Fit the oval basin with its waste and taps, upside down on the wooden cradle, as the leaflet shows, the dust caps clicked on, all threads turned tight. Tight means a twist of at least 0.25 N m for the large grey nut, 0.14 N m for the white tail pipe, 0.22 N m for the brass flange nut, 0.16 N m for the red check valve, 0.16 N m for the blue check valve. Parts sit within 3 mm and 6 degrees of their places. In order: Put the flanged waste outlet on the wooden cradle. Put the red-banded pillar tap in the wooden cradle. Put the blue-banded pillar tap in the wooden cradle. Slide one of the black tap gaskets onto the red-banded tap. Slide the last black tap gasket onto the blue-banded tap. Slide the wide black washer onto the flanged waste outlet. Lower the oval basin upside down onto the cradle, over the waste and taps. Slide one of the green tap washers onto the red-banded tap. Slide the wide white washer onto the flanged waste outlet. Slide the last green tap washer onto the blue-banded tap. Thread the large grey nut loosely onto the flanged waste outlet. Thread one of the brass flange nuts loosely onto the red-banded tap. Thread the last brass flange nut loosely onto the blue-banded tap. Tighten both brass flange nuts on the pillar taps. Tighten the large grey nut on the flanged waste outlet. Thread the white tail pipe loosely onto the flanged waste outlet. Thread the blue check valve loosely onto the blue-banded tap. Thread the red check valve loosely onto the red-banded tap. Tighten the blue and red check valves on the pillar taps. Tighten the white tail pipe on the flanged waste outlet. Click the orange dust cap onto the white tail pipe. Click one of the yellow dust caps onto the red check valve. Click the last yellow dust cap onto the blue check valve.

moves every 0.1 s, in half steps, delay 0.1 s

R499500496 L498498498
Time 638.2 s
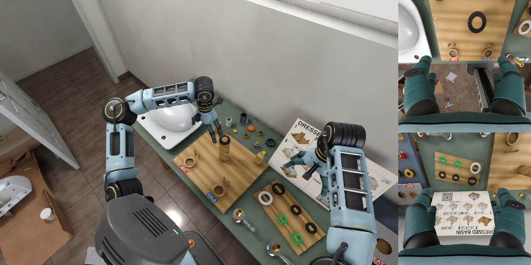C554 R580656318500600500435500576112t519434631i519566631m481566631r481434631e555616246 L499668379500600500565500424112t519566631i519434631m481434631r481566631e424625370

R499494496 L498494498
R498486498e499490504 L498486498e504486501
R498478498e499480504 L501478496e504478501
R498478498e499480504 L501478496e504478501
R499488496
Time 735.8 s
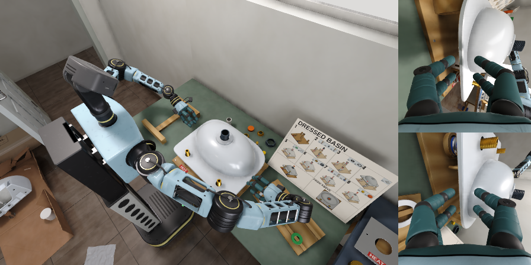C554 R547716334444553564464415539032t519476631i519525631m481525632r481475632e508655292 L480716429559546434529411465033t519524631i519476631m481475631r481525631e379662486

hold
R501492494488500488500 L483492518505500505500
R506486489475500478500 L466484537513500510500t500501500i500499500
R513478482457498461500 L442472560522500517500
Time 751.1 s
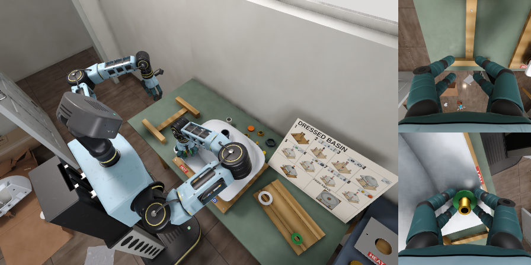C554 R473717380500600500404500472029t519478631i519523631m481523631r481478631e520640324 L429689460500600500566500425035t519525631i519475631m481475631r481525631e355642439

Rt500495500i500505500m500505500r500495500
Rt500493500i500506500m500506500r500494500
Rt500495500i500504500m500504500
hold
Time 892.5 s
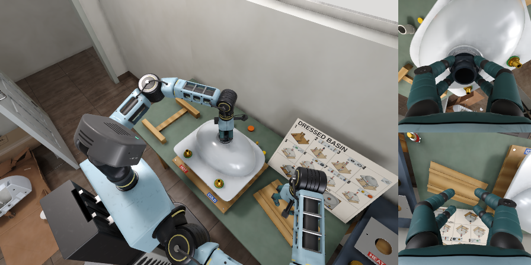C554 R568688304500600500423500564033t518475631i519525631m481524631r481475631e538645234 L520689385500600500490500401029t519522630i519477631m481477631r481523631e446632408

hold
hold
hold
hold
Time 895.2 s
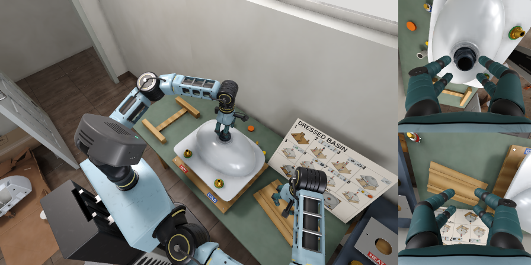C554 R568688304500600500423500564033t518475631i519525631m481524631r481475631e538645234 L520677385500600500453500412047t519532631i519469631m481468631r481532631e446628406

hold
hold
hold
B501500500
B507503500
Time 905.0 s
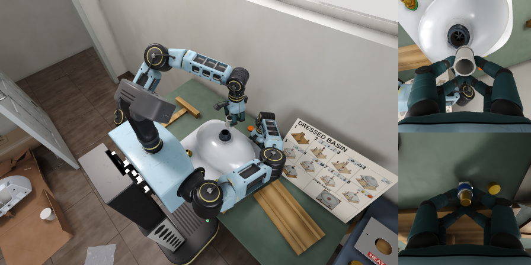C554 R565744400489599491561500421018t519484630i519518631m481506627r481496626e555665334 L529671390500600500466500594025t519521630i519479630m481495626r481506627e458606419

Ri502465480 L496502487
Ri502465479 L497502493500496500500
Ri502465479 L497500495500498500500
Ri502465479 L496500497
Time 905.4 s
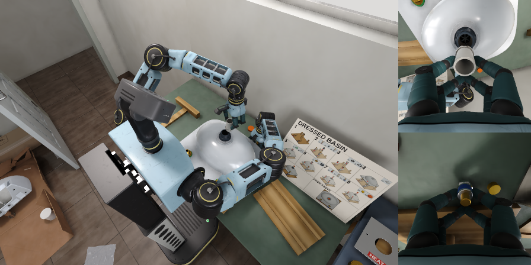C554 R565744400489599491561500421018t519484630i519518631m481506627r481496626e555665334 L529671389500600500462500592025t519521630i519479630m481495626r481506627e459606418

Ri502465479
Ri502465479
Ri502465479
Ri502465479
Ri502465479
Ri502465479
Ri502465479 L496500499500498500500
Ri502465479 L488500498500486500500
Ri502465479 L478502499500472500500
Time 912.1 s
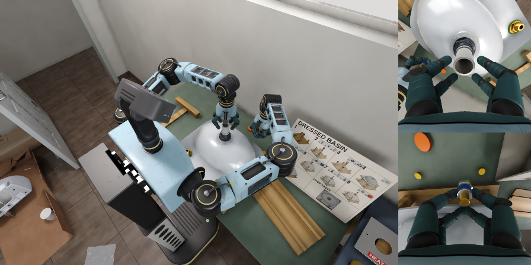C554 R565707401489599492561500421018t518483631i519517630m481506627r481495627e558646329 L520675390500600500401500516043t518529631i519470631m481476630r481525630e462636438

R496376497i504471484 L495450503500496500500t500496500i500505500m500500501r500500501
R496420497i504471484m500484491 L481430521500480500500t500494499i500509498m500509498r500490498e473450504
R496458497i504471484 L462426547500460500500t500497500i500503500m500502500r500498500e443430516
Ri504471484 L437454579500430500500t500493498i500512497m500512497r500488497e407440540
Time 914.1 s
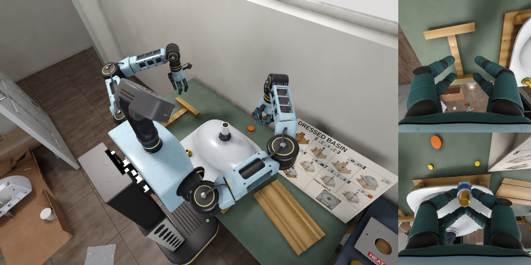C554 R565688401489599491561500421018t518483631i519517630m481506627r481495627e557639330 L463687468501600499560499420034t518525631i519475631m481475631r481524631e389646450

Ri503471484
Ri503471484
Ri503471484 L498498500
Ri504471484
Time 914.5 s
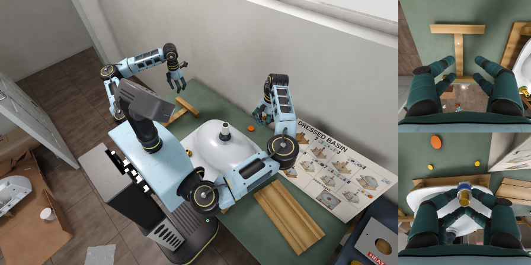C554 R565688401489599491561500421018t518483631i519517630m481506627r481495627e557639330 L461688471500600499567499425034t518525631i519475631m481475631r481524631e388646450

Ri504471484
Ri504471485
Ri504471485 L501498496
R501500496i504471484 L503498494
Ri504471484
Ri504471484
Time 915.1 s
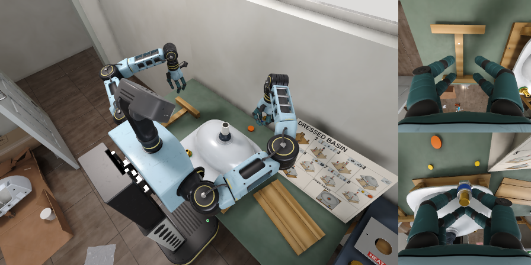C554 R565688401489599491561500421018t518483631i519517630m481506627r481495627e557640330 L461688471500600500567500425034t518525631i519475631m481475631r481524631e388646450

R501498496i504471485
Ri504471485
Ri504471485
Ri504471484
Ri504471484 B496499500
Ri504471485 B485495500
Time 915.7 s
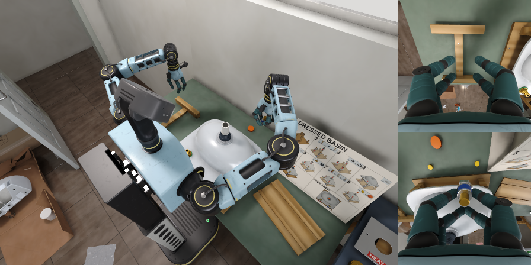C554 R565688400489599491561500421018t518483631i519517630m481506627r481495627e557640329 L461689471500600499567500425034t518525631i519475631m481475631r481524631e388646449

Ri504471485 B471490500
Ri504471485 B458485499
Ri504471484 B450483499
Ri504471484 B449483499
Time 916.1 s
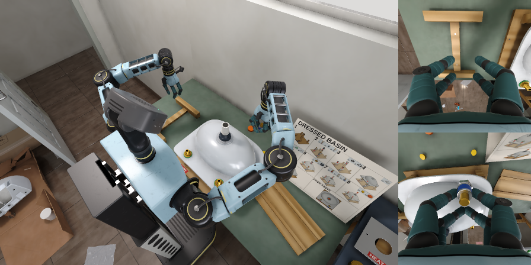C554 R556688384489599492561500421018t518483631i519517630m481506627r481495627e549639313 L452688455500600500566500425034t518525631i519475631m481475631r481524631e379646434

Ri504471485 B455484500
Ri504471485 B465488500
Ri504471485 B480493500
Ri504471485
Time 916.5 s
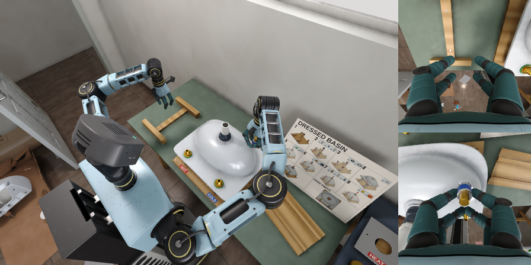C554 R548687369489599492561500421018t518483631i519517630m481506627r481495627e540640300 L444688440500600500566500425034t518525631i519475631m481475631r481524631e372646421

Ri504471485
Ri504471485
Ri504471485
Ri504471485
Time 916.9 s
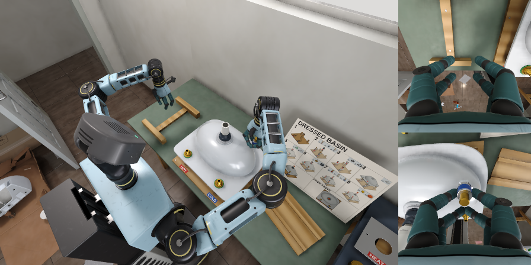C554 R549688371489599491561500421018t518483631i519517630m481506627r481495627e540640300 L445689442500600499566499425034t518525631i519475631m481475631r481524631e372646420

Ri504471485
Ri504471485
Ri504471485
Ri504471485
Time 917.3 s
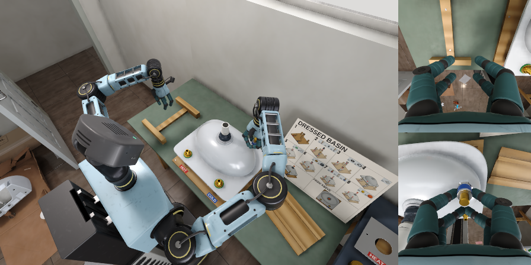C554 R548688371489599491561500421018t518483631i519517630m481506627r481495627e540640300 L445688441500600500566500425034t518525631i519475631m481475631r481524631e372646420

Ri504471485
Ri504471485
Ri504471485
Ri504471485
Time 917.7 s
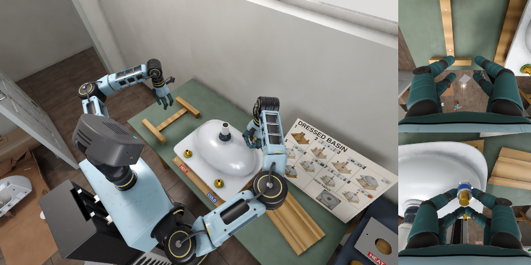C554 R548688370489599491561500421018t518483631i519517630m481506627r481495627e540640300 L445688441500600500566500425034t518525631i519475631m481475631r481524631e372646420

R497496493500492500500i504471485
R490488486500474500500i504471485
R479480477500450500500i504471485
R468474469500426500500i504471485
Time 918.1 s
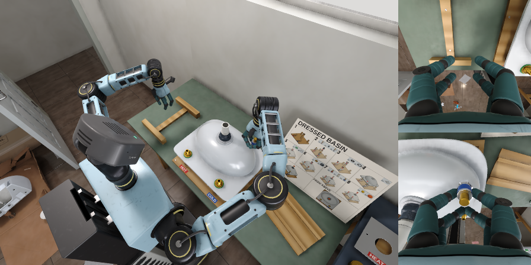C554 R547686369490599490571500429018t518483631i519517630m481506627r481495627e541639299 L445688441500600500566500425034t518525631i519475631m481475631r481524631e372646420

R462476460500406500500i504471485
R456480455500390500500i504471485
R453482450500380500500i504471485
R451484448500374502500i504471485
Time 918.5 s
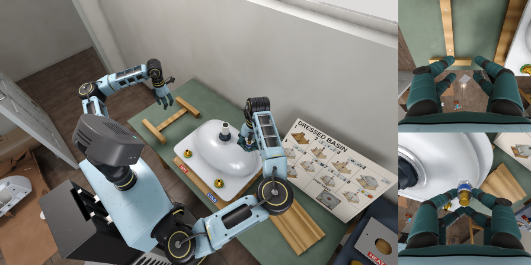C554 R540683363498599487598499480018t518483631i519517630m481506627r481495627e543637293 L445688441500600499566499425034t518525631i519475631m481475631r481524631e372646420

R452490446498374502500i504471485
R450500446498374502500i505471485e513500457
R450512446498374500500i505471485e513504457
R450522446498372500500i505471485e513510455
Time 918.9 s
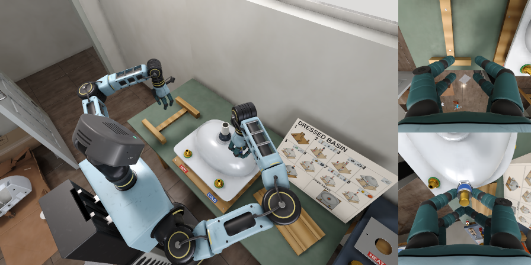C554 R532683354508599489586499551018t518483631i519517630m481506627r481495627e545637286 L445688441500600499566499425034t518525631i519475631m481475631r481524631e372646420

R450536446498372502500i505471485e513518453
R452550446498374502500i505471485
R453560448498380502500i505471485
R459564453498392502500i505471485
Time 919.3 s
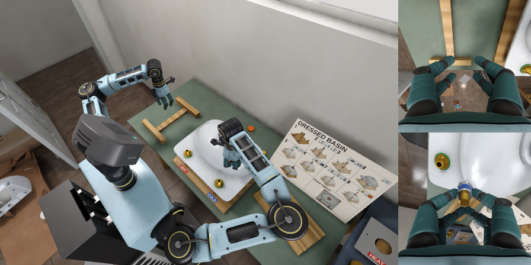C554 R524690346514599496530499595018t518483631i519517630m481506627r481495627e547641278 L445688441500600499566499425034t518525631i519475631m481475631r481524631e372646420

R465560462500412502500i505471485
R474550472500436502500i505471485
R483536481500458502500i505471485
R490522488500476502500i505471485
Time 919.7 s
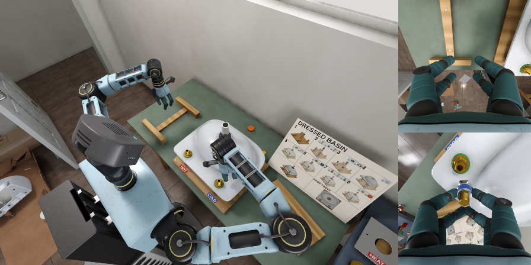C554 R520699341514599502488500599018t518483631i519517630m481506627r481495627e548646273 L445688441500600500566500425034t518525631i519475631m481475631r481524631e372646420

R495512493500488502500i505471485
R497506493i505471485
R499502496500498500500i505471485
Ri505471485
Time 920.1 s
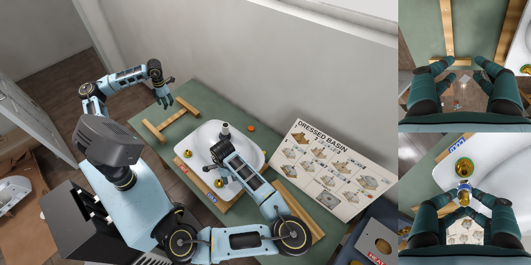C554 R519701340514599503482500598018t518483631i519517630m481506627r481495627e548647272 L445688441500600500566500425034t518525631i519475631m481475631r481524631e372646420

Ri505471485
Ri505471485
Ri505471485
Ri505471485
Ri505471485
Ri505471485
R498498498i505471485
R490500497498494500500i505471485
R478504497498486500500i505471485
R470506495498482500500i505471485
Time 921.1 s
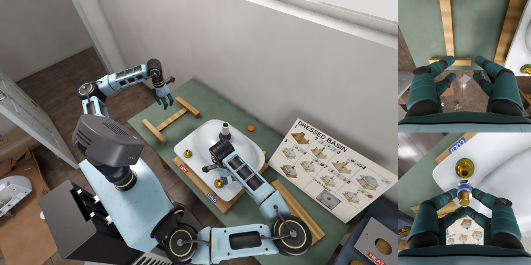C554 R518701340514599502479500598018t518483631i519517630m481506627r481495627e548647273 L445688441500600500566500425034t518525631i519475631m481475631r481524631e372646420

R468508497498480500500i505471485
R476510496498486500500i505471485
R486514498i505471485
R494516497i505471485
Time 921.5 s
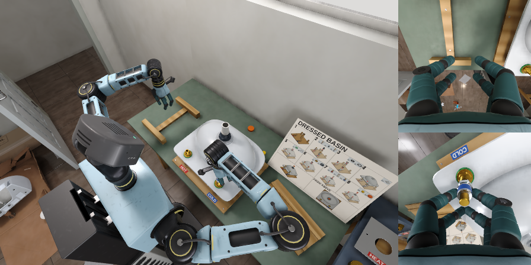C554 R514703340514599502471502596018t518483631i519517630m481506627r481495627e548647275 L445688441500600500566500425034t518525631i519475631m481475631r481524631e372646420

R498516498i505471485
R499512496i505471485
Ri505471485
R498502498i505471485
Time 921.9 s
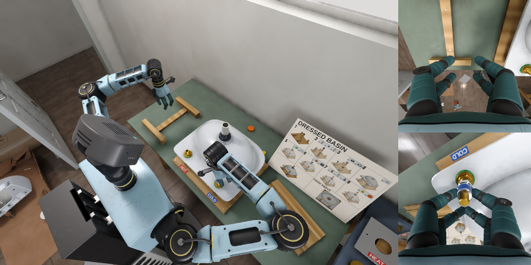C554 R514705340514599502470502595018t518483631i519517630m481506627r481495627e548648275 L445688441500600500566500425034t518525631i519475631m481475631r481524631e372646420

Ri505471485
Ri505471485
Ri505471485
R498500498500506500500i505471485
R499500496500520500500i505471485
R499502492500550500500i505471485e499496508
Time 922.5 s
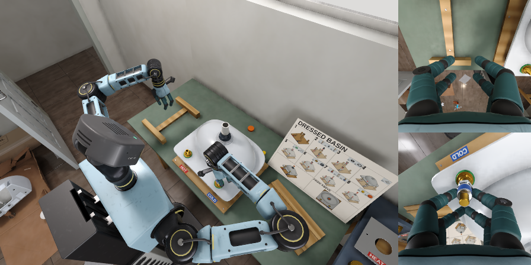C554 R514705340514599502474502596018t518483631i519517630m481506627r481495627e548648275 L445688441500600500566500425034t518525631i519475631m481475631r481524631e372646420

R498502486500588500500i505471485e498492510
R497502481500618500500t500519492i505471485
R495502481500636500500i505471485
R491502480500644500500i505471485
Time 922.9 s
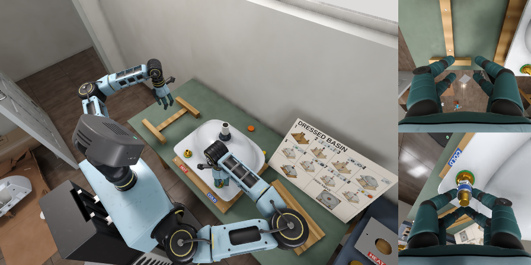C554 R513705338512599494531502595018t518483631i519517630m481506627r481495627e548648276 L445688441500600500566500425034t518525631i519475631m481475631r481524631e372646420

R487502482500646498500i505471485
R484502485498648498500i505471485
R481502489498648500500i505471485e500500498
R479502493500646500500i505471485
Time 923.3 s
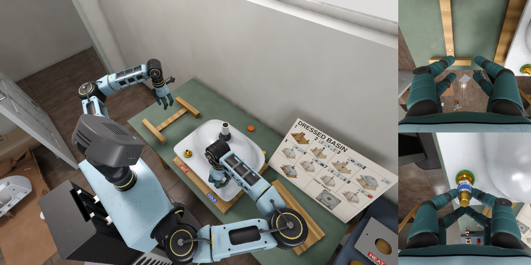C554 R511705335504599487591502541018t518483631i519517630m481506627r481495627e548649277 L445688441500600500566500425034t518525631i519475631m481475631r481524631e372646420

R478502497500646500500i505471485
R480502501500646500500i505471485
R481502505500646500500i505471485
R482502509500646500500i505471485
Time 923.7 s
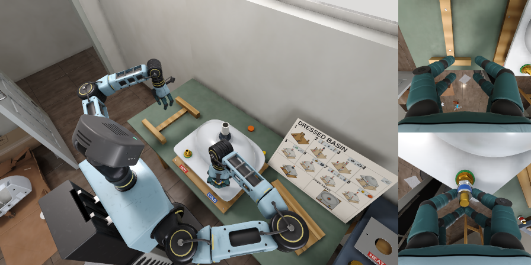C554 R507706335493599488592502460018t518483631i519517630m481506627r481495627e548649274 L445688441500600500566500425034t518525631i519475631m481475631r481524631e372646420

R484502514500648502500i505471485e500500484
R487502516500648502500i505471485e501494482
R491502517500648502500i505471485
R495502519500646500500i505471485
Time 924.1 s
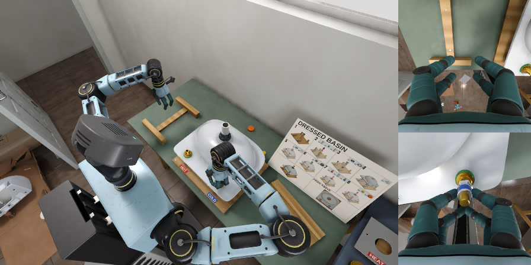C554 R505706338486599497531502405018t518483631i519517630m481506627r481495627e548648272 L445688441500600500566500425034t518525631i519475631m481475631r481524631e372646420

R499502518500646500500i505471485
R503502519500646500500i505471485
R507502517500646502500i505471485e499490494
R512502514502646502500i505471485
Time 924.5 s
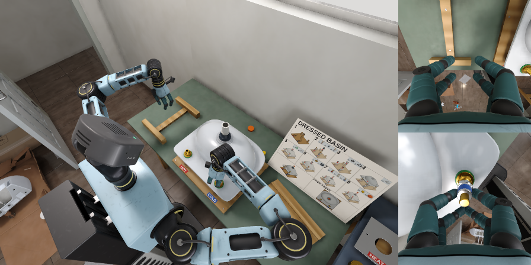C554 R505706341489599508450501413018t518483631i519517630m481506627r481495627e548648270 L445688441500600500566500425034t518525631i519475631m481475631r481524631e372646420

R514502512502646500500i505471485
R517502509500646500500i505471485
R519502505500646500500i505471485
R520502499500646500500i505471485r500516491
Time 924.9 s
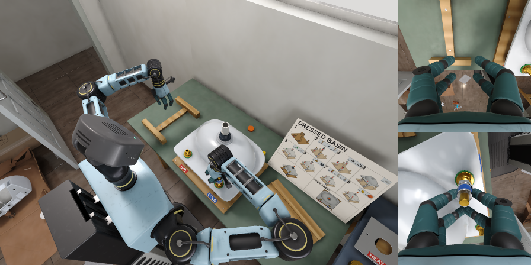C554 R508706343498599513402501479018t518483631i519517630m481506627r481495627e548646270 L445688441500600500566500425034t518525631i519475631m481475631r481524631e372646420

R519502495500648500500i505471485e497490518
R517500495502626500500i505471485
R511496494502582500500i505471485
R505494495i505471485
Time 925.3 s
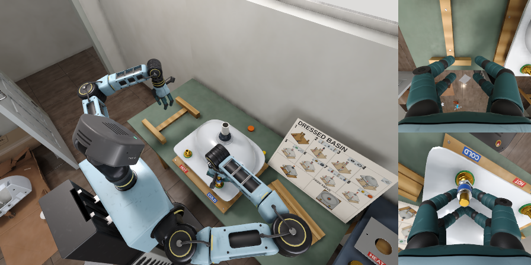C554 R511706343508599512413501548018t518483631i519517630m481506627r481495627e548645272 L445688441500600500566500425034t518525631i519475631m481475631r481524631e372646420

R501494496500514500500i505471485
Ri505471485
Ri505471485r500515491
Ri505471485
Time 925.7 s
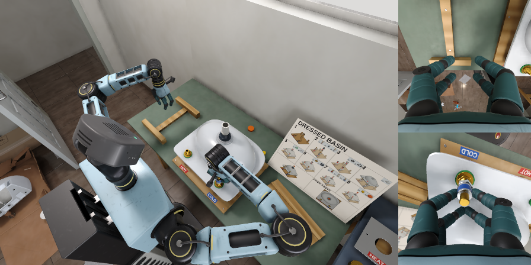C554 R512706343508599511416501554019t518483631i519518631m481506627r481495627e548645272 L445688441500600500566500425034t518525631i519475631m481475631r481524631e372646420

Ri505471485
Rt500515494i503476489m500487493r500512493
Rt500506498i502490497m500495498r500505498
Rt500499500i500501500m500501500r500499500
R498496498t500497500i500503500m500503500r500497500
Rt500496500i500505500m500504500r500495500
Rt500493500i500508500m500512502r500487502
Ri500505500m500513503r500486503
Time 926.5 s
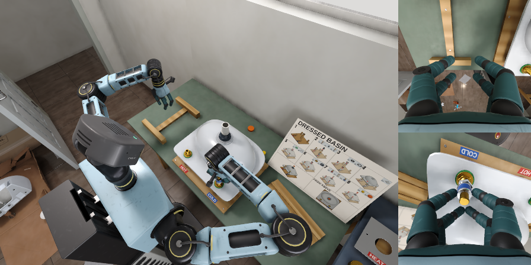C554 R511705343508599511416501554027t518479631i519522631m481510628r481491627e548645272 L445688441500600500566500425034t518525631i519475631m481475631r481524631e372646420

Rt501497500i500502500m500512503r500487503
Rm500508502
Rm500505501r500495501
R500496498
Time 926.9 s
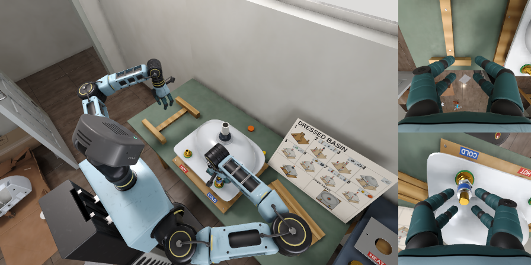C554 R511705343508599511416501554035t519474631i519525631m481523631r481477630e548645272 L445688441500600500566500425034t518525631i519475631m481475631r481524631e372646420

R500478498
R504454499500498498500
R523430497500488500500
R548420493498474500500
